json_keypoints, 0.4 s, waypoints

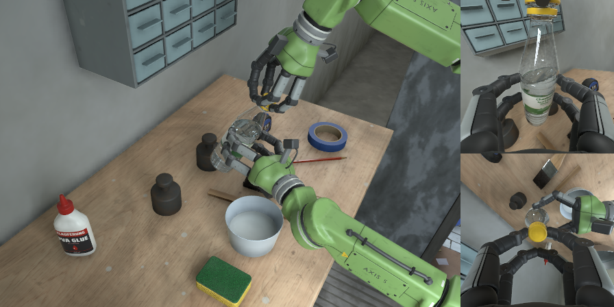R 601 334 1183, 29 31 -90, -96 13 -26, 24, tips 18 -19 145, 18 21 146, -18 5 141, -18 -5 141. L 625 357 1070, 100 4 4, 5 -95 -32, 51, tips 18 35 147, 18 -32 146, -18 -32 146, -18 34 146. Camera 79 696 1581, 66 -37 -65, -47 -88 3
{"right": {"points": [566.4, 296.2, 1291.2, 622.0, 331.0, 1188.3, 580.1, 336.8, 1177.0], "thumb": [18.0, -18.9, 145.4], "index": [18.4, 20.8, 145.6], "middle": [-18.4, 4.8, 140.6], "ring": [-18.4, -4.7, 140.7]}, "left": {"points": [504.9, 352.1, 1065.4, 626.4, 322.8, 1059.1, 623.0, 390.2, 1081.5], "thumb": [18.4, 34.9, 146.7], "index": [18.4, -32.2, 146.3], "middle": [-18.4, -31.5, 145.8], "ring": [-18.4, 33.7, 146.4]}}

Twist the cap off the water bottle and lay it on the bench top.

{"right": {"points": [553.7, 291.8, 1286.3, 597.8, 338.5, 1183.9, 578.1, 321.1, 1171.6], "thumb": [18.7, 13.1, 128.5], "index": [20.4, -25.3, 117.5], "middle": [-18.4, -23.2, 121.8], "ring": [-18.4, 23.3, 121.9]}, "left": {"points": [505.2, 352.3, 1066.4, 626.3, 330.1, 1062.6, 623.7, 383.2, 1080.2], "thumb": [18.4, 20.1, 143.4], "index": [19.4, -15.6, 143.1], "middle": [-18.4, -13.9, 141.7], "ring": [-17.4, 14.9, 142.4]}}
